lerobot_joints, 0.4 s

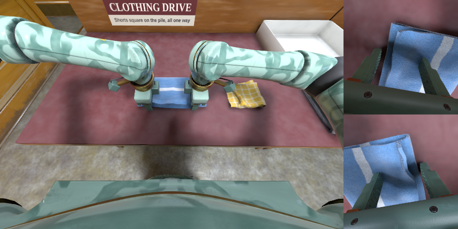R joints 93 30 -84 119 109 -116 38, 466 -87 25, 17 -1 -99, -99 2 -17, 62. L joints 111 29 -104 119 107 -93 28, 465 87 24, 16 0 -99, 99 -2 16, 62. Torso joints 194. Base. Head 0 62. Camera 198 0 406, 47 0 -88, 0 -100 0
{"right_j1.pos": 93.1, "right_j2.pos": 29.9, "right_j3.pos": -84.4, "right_j4.pos": 119.2, "right_j5.pos": 109.5, "right_j6.pos": -116.2, "right_j7.pos": 37.8, "right_grip.pos": 56, "left_j1.pos": 111.3, "left_j2.pos": 28.8, "left_j3.pos": -104.3, "left_j4.pos": 119.1, "left_j5.pos": 107.2, "left_j6.pos": -92.8, "left_j7.pos": 28.1, "left_grip.pos": 57, "t1.pos": 193.6, "forward.pos": 0.0, "left.pos": 0.0, "turn_left.pos": 0.0, "pan.pos": 0.0, "tilt.pos": 62.1}

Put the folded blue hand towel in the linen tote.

{"right_j1.pos": 92.4, "right_j2.pos": 29.9, "right_j3.pos": -84.5, "right_j4.pos": 119.1, "right_j5.pos": 108.5, "right_j6.pos": -115.9, "right_j7.pos": 37.5, "right_grip.pos": 56, "left_j1.pos": 110.7, "left_j2.pos": 28.8, "left_j3.pos": -104.5, "left_j4.pos": 118.9, "left_j5.pos": 106.4, "left_j6.pos": -92.6, "left_j7.pos": 28.0, "left_grip.pos": 57, "t1.pos": 193.7, "forward.pos": 0.1, "left.pos": 0.0, "turn_left.pos": 0.0, "pan.pos": 0.0, "tilt.pos": 62.1}
